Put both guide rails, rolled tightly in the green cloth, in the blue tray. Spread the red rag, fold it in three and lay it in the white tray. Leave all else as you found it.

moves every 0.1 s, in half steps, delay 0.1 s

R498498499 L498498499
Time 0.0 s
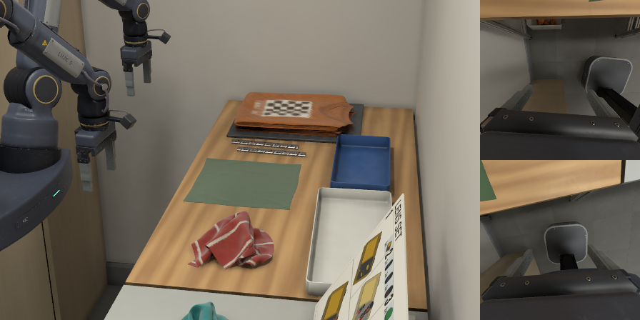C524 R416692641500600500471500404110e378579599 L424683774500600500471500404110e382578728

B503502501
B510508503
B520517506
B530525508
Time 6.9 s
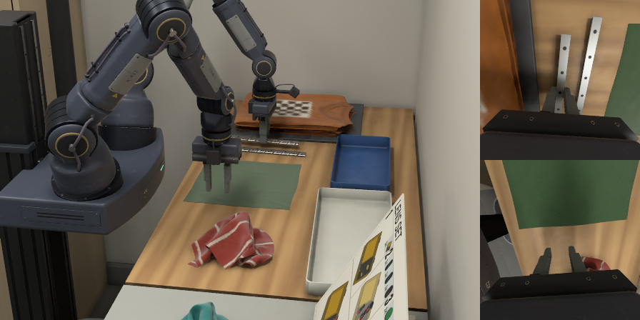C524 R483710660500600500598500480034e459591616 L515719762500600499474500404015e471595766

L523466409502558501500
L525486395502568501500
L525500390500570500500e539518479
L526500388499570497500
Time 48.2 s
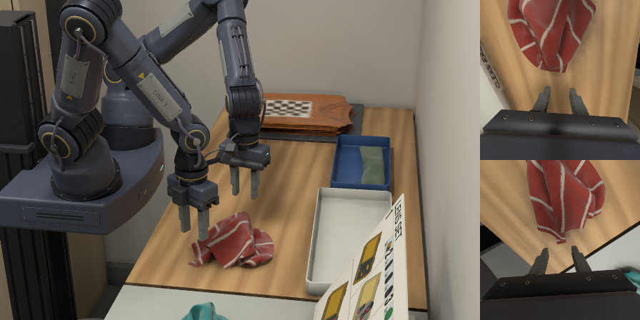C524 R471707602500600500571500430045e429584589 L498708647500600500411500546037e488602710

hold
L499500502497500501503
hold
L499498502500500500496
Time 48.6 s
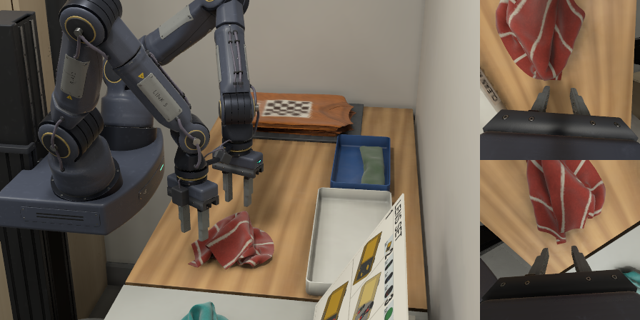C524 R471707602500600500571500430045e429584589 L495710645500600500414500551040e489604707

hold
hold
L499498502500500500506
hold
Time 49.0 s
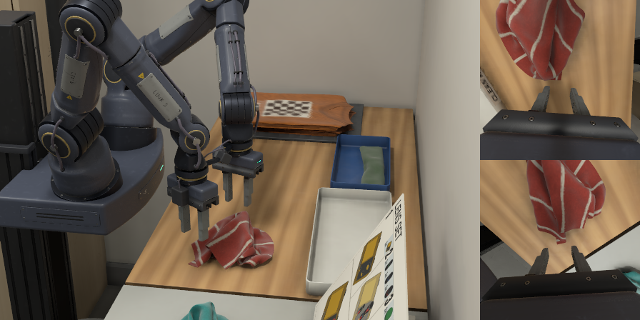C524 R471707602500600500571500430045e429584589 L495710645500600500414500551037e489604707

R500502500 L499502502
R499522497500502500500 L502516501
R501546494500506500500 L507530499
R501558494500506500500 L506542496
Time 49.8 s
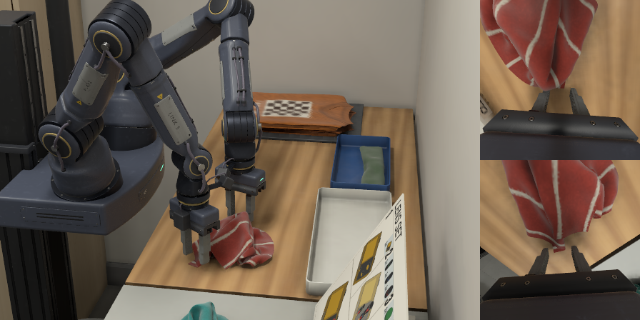C524 R472721601500600500569500428045e442591587 L496721643500600500414499551039e491610702

R499516502 L488520488
R497508501
R499502502
hold
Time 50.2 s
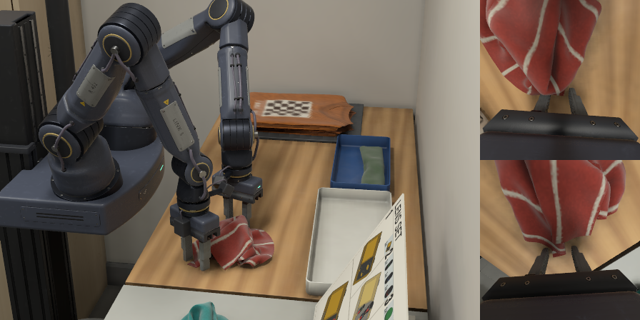C524 R472725601500600500569500427045e446593588 L495724641500600500414500551034e491612699

R499498502500500500460 L497502501500500500466
R499498502500502500460
R497498501500502500460
L497504505
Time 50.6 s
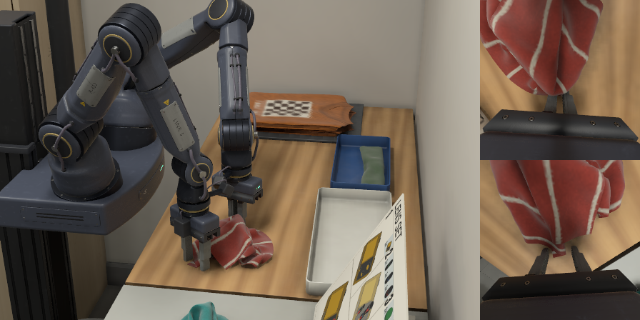C524 R472725601500600500568500427045e446593588 L495724641500600499414501551008e491612698

L497504505
R499498502500500500466
hold
hold
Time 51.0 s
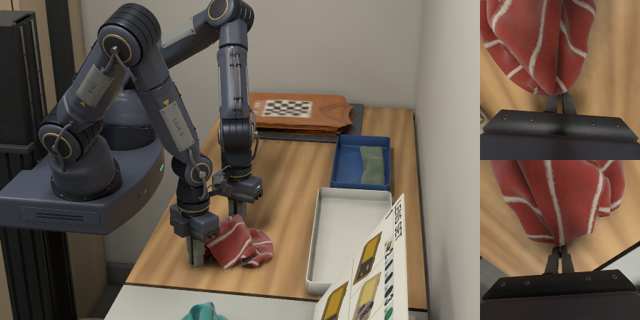C524 R472725601500600500568500427004e446593587 L495724641500600499414501551008e491612698

hold
hold
R490474502 L490480506
R481446502 L481452511
R472416502498498499500 L472418518
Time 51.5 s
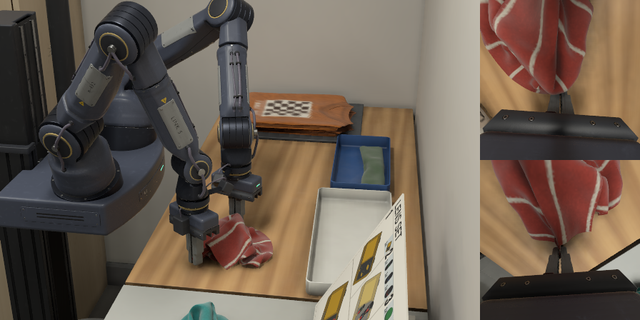C524 R471721601500600500568500427004e445592587 L494722641500600500414500551002e491611699

R466402502500494500500 L465402523500498500500
R463398503500488500500 L461396537502492501500
R463406503502480501500 L455404548502488501500
R466412506500474500500 L454412560502486501500
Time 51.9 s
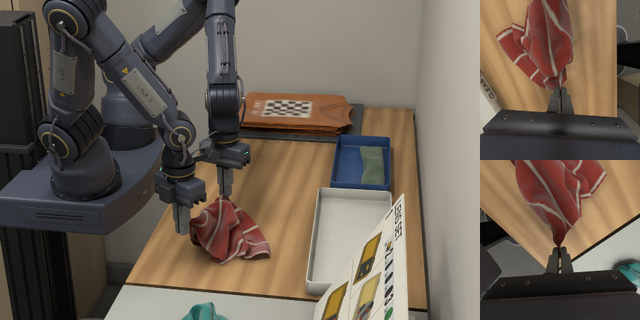C524 R464702601501600499572499431004e422581590 L487703647500600500412500548002e484599708

R466416506500470500500 L452418568499484502500
R466420506499468502500 L452422573499484502500
R467420504501468503500 L452420574502482501500
R467422504500468500500 L451422570502482501500
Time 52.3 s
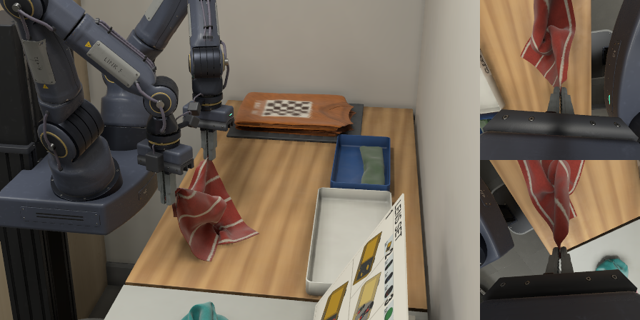C524 R457685602501600499585499448004e400575600 L477686660500600499408500538002e472585724

R467420504500468500500 L451420570502482501500
R466420506500468500500 L451422572502482501500
R467422504499470502500 L451422570501482503500
R470430503500472500500 L457428564501484503500
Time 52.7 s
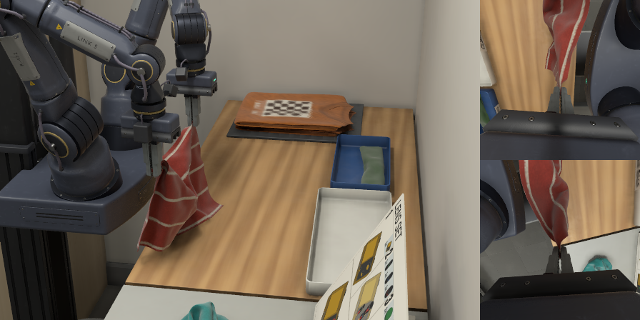C524 R451669603501600500595499468004e383575609 L468670675500600500404500526002e455577741

R474442503500476500500 L464442554502486501500
R486468502502486501500 L478466532
R494488499
hold
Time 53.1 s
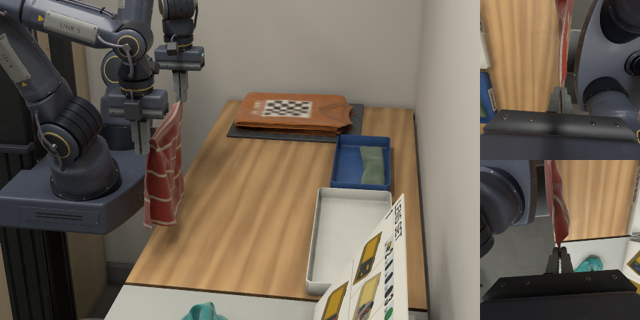C524 R447659603501600500598499481004e372578614 L462660684500600500402500519002e437575752

hold
hold
hold
R500500500
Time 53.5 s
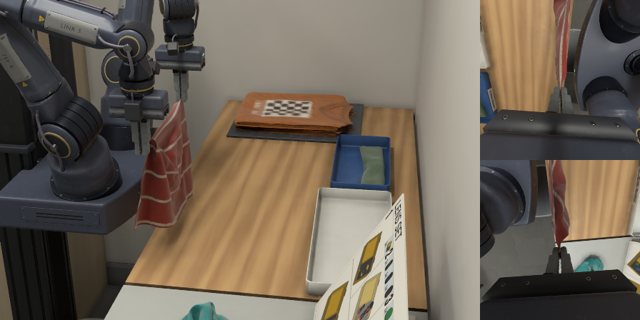C524 R447659603501600500598500481004e372578614 L462660684499600501402499519002e437575752

hold
L502500501
hold
hold
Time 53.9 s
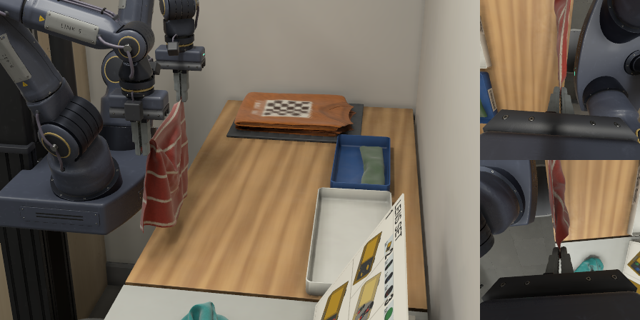C524 R447659603501600500598500481004e372578614 L462660684500600501402499519002e437575752

L499498502
hold
R500498500498498499500
hold
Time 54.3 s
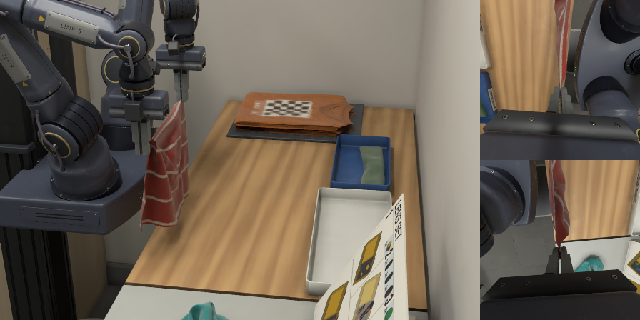C524 R447659603501600500598500481004e372578614 L462660684500600501402499519002e437575752

hold
hold
hold
hold
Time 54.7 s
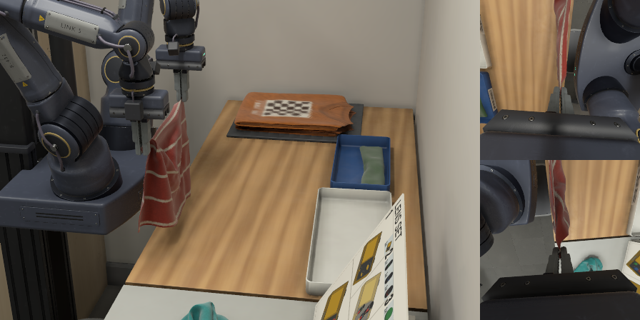C524 R447659603501600500598499482004e372578614 L462660684500600501402499519002e437575752

hold
hold
hold
hold
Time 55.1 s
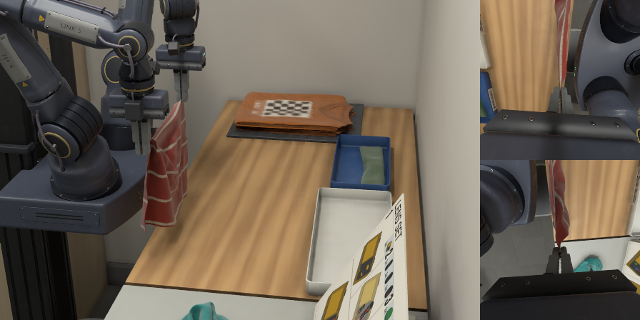C524 R447659603501600500598499482004e372578614 L462660684500600501402499519002e437575752

hold
hold
hold
hold
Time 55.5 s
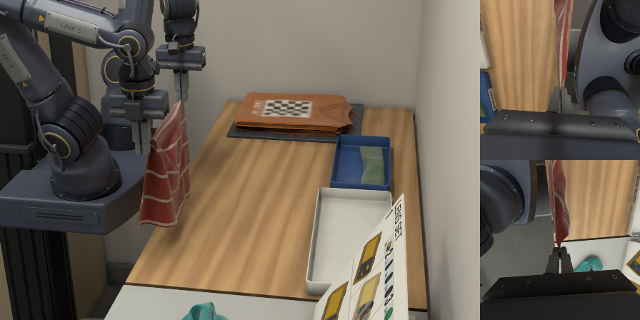C524 R447659603501600500598499482004e372578614 L462660684500600501402499519002e437575752

hold
hold
hold
hold
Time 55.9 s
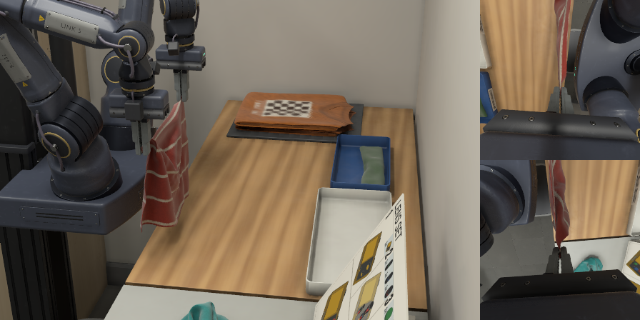C524 R447659603501600500598499482004e372578614 L462660684500600501402499519002e437575752

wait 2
R503502499 L502502501
R520516496 L521516499
R542534491499500502500 L545532495
R564552486 L569548490
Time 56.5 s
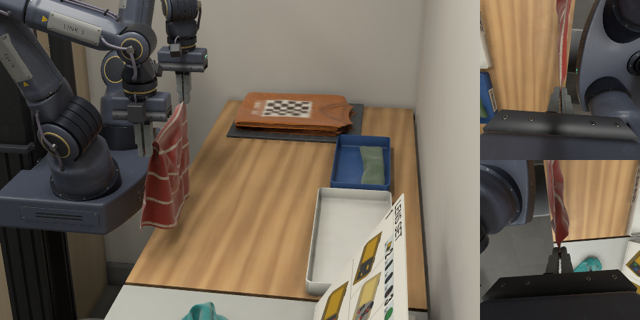C524 R449661602501600500598499482004e374577612 L465662683500600501402499519002e438575752

R579562482 L583560488498500499500
R584568482 L589568489
R583572484 L587570490
R580578485 L582576490
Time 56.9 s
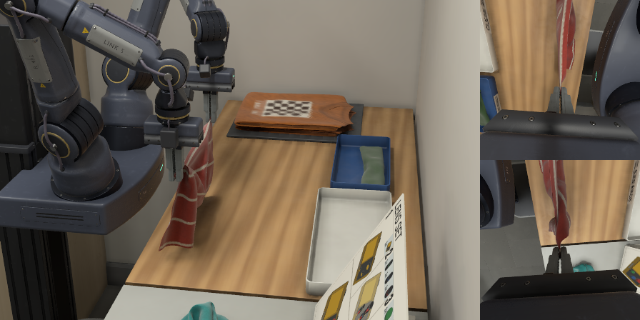C524 R465675599499600500598501482004e396575602 L482675681499600500402499519002e454577745

R576578485 L578578488e588542468
R573580486 L578582488
R573582486e608546458 L577584488
R573584486498500499500 L576584489
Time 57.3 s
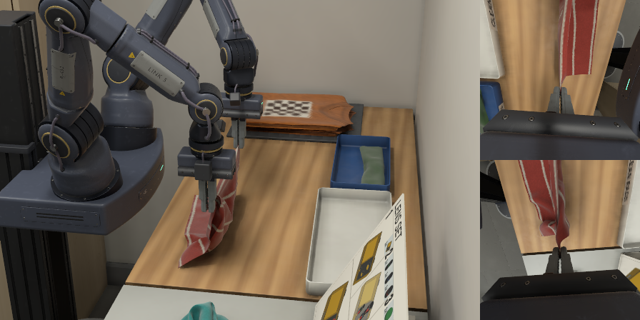C524 R481691596499600500598501482004e420580592 L498691678499600500402499519002e472586738

R574584484 L577584488
R573582486 L577582488
R573582486 L576582489
R569574486 L571576489
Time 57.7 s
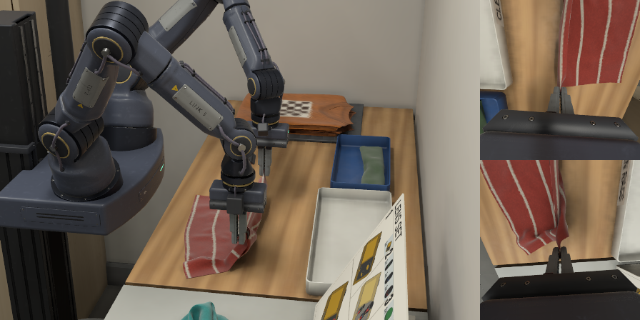C524 R497709593499600500598501482004e441592585 L514708675499600500402499519002e487598730

R564564486 L567566490
R557548487 L560550491
R552532489 L554532493
R546518491 L547520494
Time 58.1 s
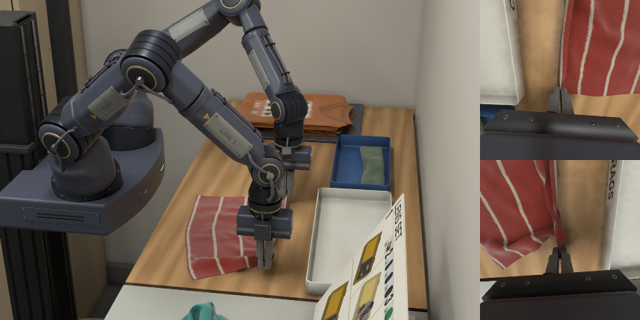C524 R510721590499600500598501482004e456604583 L527721672499600500402499519002e496611724

R541514493498500499524 L542514495498500499526
R527508495 L528508498
hold
hold
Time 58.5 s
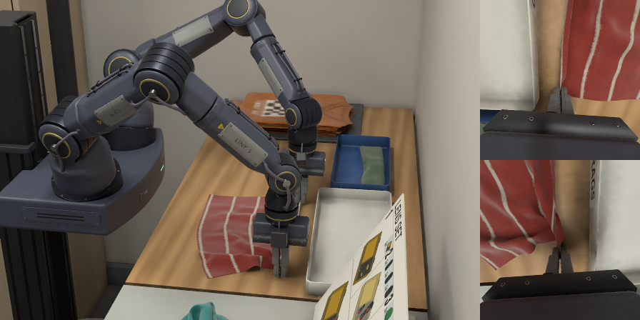C524 R517724589499600499598501482004e461610583 L534724671499600499402499519002e500617723

hold
hold
hold
hold
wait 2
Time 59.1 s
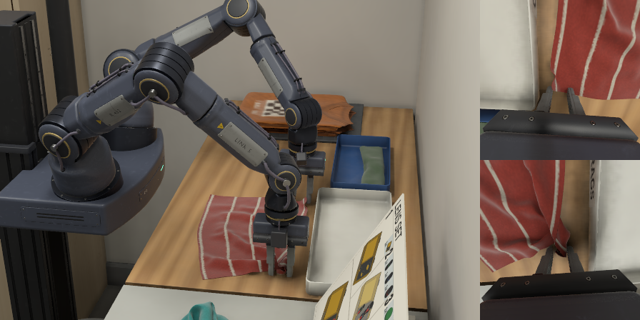C524 R517724589499600499598500482028e461610583 L534724671500600499402500519028e500617723

L498498499
hold
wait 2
R500470500 L500470500
R497442501500500500504 L496444500
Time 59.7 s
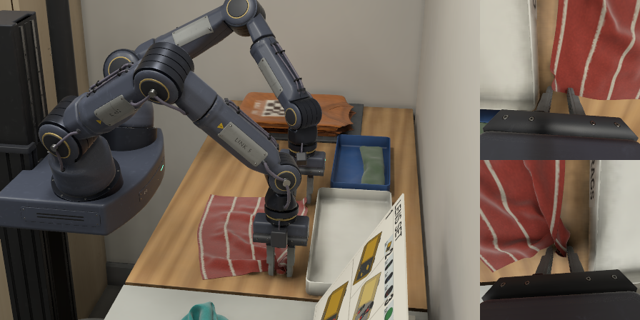C524 R517724589499600499598500482028e461610583 L534724671499600499402500519028e500617723

R466430506 L465432503
R429444511 L427446510502500501505
R400466515 L397466513
R389488516 L385488514500500500503
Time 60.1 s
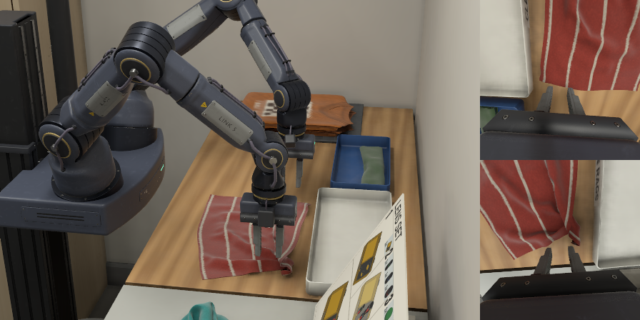C524 R508712590500600499598500482032e453601584 L525712672500600500402500519028e494607725

R381498517 L378498515
R381498517 L377500517e463458503
R384498516502500501504 L378498515e465462499
R384498516 L378498515e464464492
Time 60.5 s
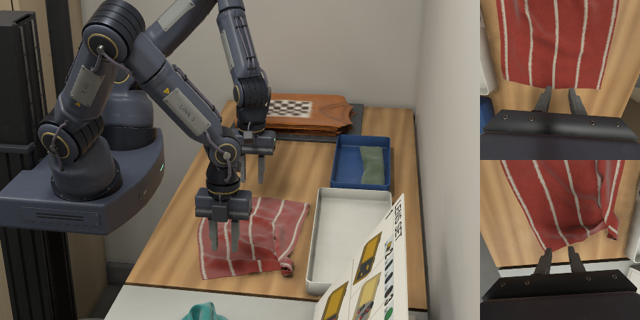C524 R487711593500600499598500482032e440591585 L504711674500600499402500519033e486597727

R396498515 L392498513500500500503e467468486
R412498514 L410500513e472476485
R449500509500500500505 L448500507
L479500503
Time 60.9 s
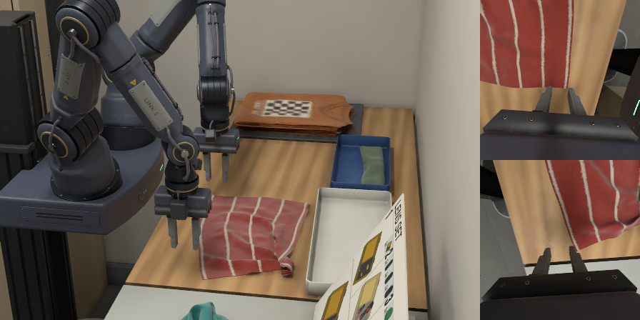C524 R465711597500600500598500482037e428584587 L480711678500600499402500519031e478590724

R497498501500500500497
hold
R499498502
R499500502500500500507
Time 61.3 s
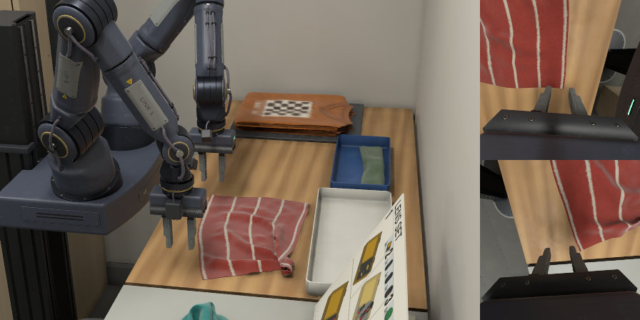C524 R464711597500600500598500482034e427584588 L479711678500600499402500519034e478589724

hold
hold
hold
R515510496498494499500 L496510498500492500500
R535522492499486497500 L494522495501484498500
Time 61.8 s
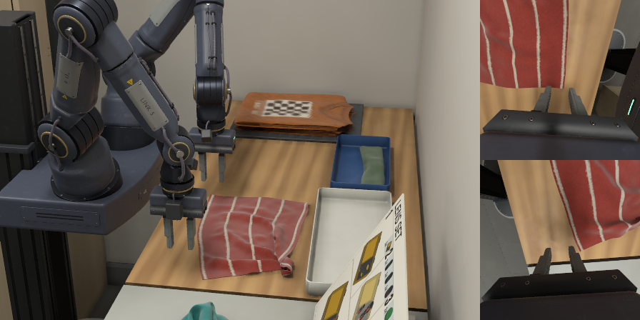C524 R464711597500600500598500482034e427584588 L479711678500600500402500519034e478589724

R551532486499480497500 L491532491500480496500
R551534486499478497500 L489534490500480496500
R538534489499484497500 L490534493499484497500
R522534495499490497500 L495534497500490500500
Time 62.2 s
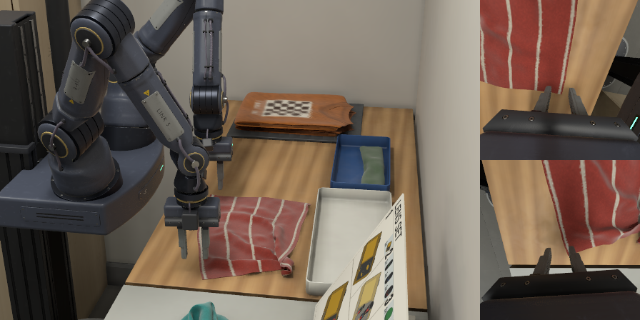C524 R473717594501600499600499494034e436589584 L478717676502600500400502507034e478591715

R507532499 L497532501500496500500
R501530503 L497532501
R497518501 L497518501
hold
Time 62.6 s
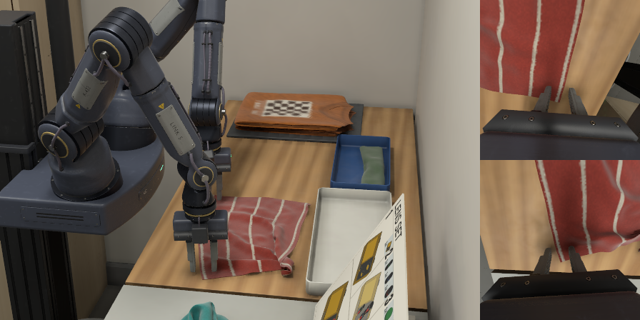C524 R476724593502600499600498498034e443594583 L478724675502600500400502502034e480594708

L499504502
R497500501500500500466 L499502502500500500466
hold
hold
hold
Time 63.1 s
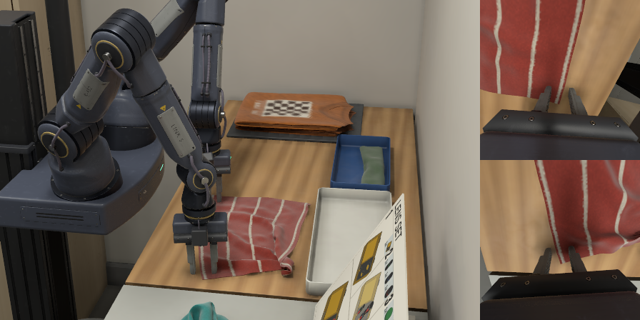C524 R476725593503600499600497498034e444594583 L477725675503600500400503502034e480594707

hold
hold
hold
hold
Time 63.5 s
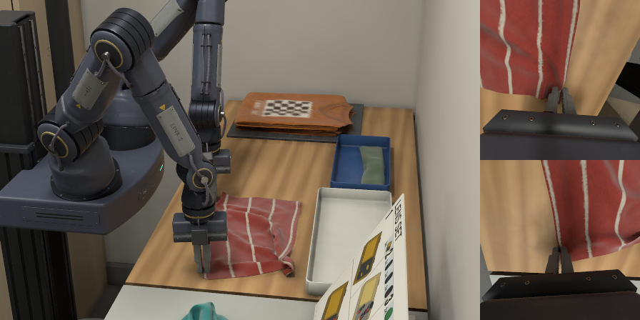C524 R476724594503600499600497498004e444594583 L477724675503600500400503502008e480594707

R498504499
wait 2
R480500504499506502500 L495500506500504500500
R461496508501510503500 L490496511499508502500
R443496513501516503500 L488496516501514503500
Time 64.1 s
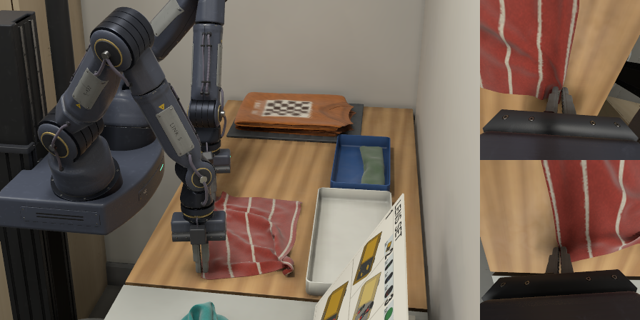C524 R474724594502600499600498496003e443594584 L477724676502600500400502504002e480594707

R438500515500518504500 L490498517501518503500
R439502517500518504500 L492500516499518502500
R444500516500518504500 L494500517499516502500
R464500510501512503500 L497498512501510503500
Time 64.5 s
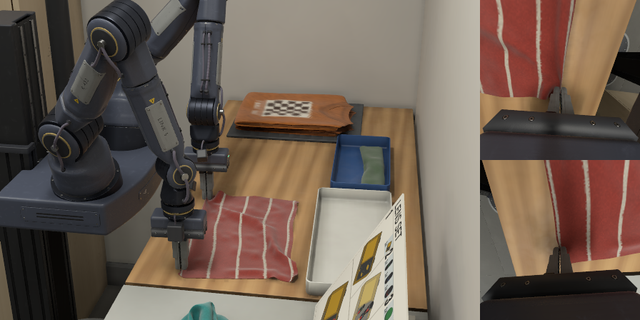C524 R464724597501600500599499486002e442591587 L476724678501600499401501514002e480594710

L499500506502504501500
hold
R496502498
L498498504
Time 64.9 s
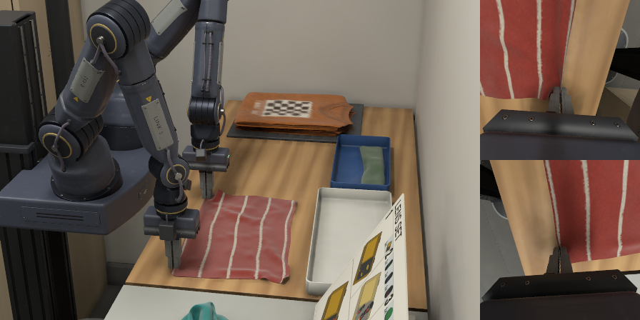C524 R460724598500600501598500481002e441590588 L475724679500600500402500518002e481594712

R498498499 L501496503
R508480497498498504500 L508478502501498503500
R520460494499494506500 L521458499502494505500
R540450495499494511500 L537446496504492511500
R560450495502494514500 L553448492504494515500
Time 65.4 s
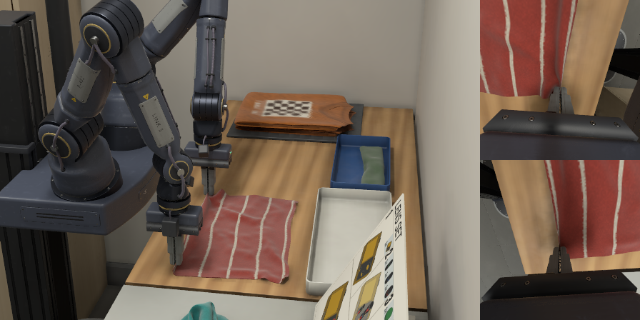C524 R462720598498600500598502483002e437588587 L477720679498600500401498517002e481593717

R573466495504496520500 L563466492504496520500
R581482492506498520500 L570484491503498521500
R574504493504500520500 L566504491504500520500
R567516494503500517500 L559518492503500517500
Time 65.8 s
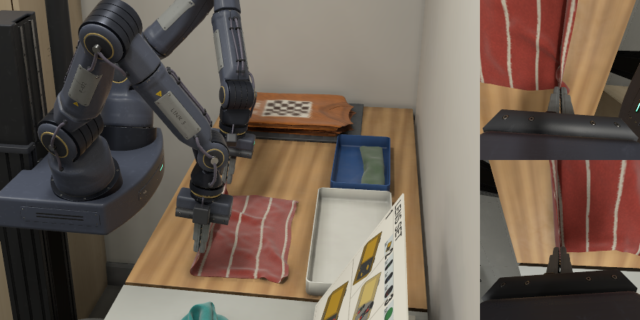C524 R476713596485599503598515486002e440591584 L490712677485599503402485513002e487598728

R558528494502500514500 L552528493502500514500
R552534493501500512500 L546536495501500512500
R546538495501500512500 L542538495502500510500
R539534496502500510520 L535534497502500510520
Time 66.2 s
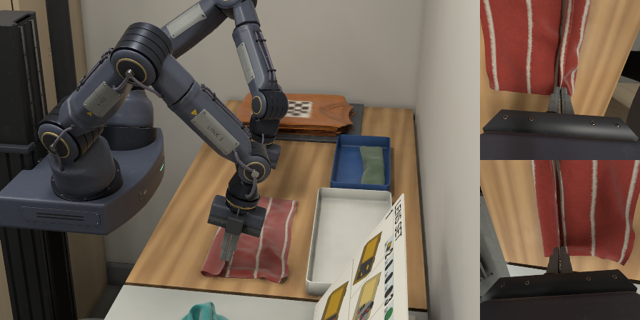C524 R489718594474596505595526486002e453602583 L501718676474596505404474513002e495609727

R523522498 L521520499
R507508499499500502500 L506508501
hold
hold
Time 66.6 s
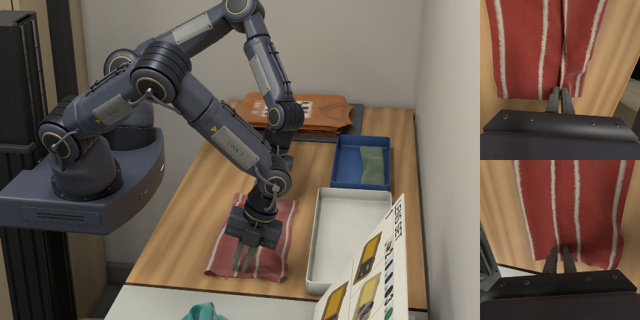C524 R494723594469595506594531487018e460609582 L506723675470595506406469513011e499615725

hold
hold
hold
R507482499 L507482499
R519464498501500498504 L519464498501500498503
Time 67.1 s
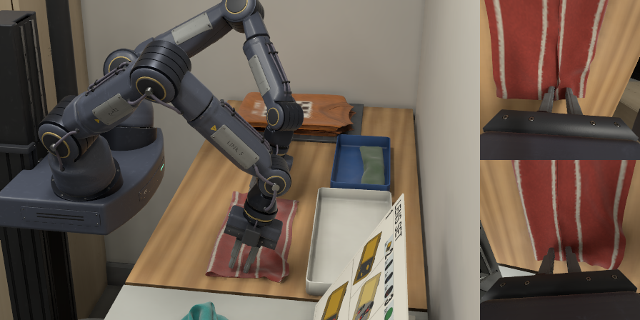C524 R494723594469595505594531486021e460609583 L506722675470595506406469513022e499615725

R542454495499500488500 L540456490498500490500
R559460492496500480509 L558462485496500480509
R575470487494500471500 L574472480494500471500
R582482486495500464503 L580482476494500466512
